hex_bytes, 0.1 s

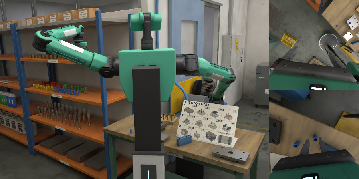R 667 714 1896, -1 100 0, 100 1 -10, 33. L -403 131 1686, 0 100 0, 100 0 -10, 110. Base. Camera 773, -1 22 98, 100 4 0

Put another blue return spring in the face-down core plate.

7E7813832800800800B40800800800800800800000800800800
